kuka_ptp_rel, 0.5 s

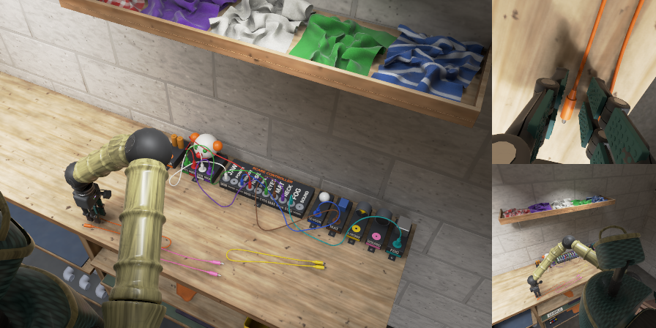R joints 108 -16 47 85 119 47 172, 628 302 868, 1 1 -100, -100 -1 -1, 24. Torso joints 737. Camera -117 -545 2249, 63 22 -75, 33 -95 0

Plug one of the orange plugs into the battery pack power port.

PTP_REL {A1 -0.58, A2 -0.35, A3 -0.64, A4 -0.22, A5 -0.54, A6 -0.57, A7 0.39}
